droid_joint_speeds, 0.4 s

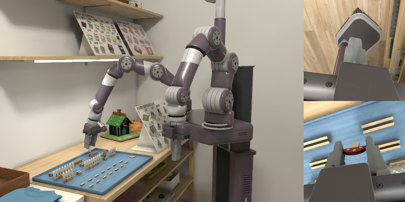R joints 16 49 14 88 -26 18 58, 518 -354 82, 16 -19 -97, -77 -64 0, 39. L joints 25 -17 58 106 1 34 3, 300 300 193, 0 0 -100, 48 -88 0, 0. Torso joints 750. Base. Camera 744 1283 550, -33 -93 -14, -94 34 -1

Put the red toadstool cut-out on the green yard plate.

[0.52, -0.08, 0.04, 0.15, 0.01, -0.19, -0.37, 0.69, 0.00, 0.00, 0.00, 0.00, 0.00, 0.00, 0.00, 1.00, 0.000, 0.000, 0.000, 0.000]
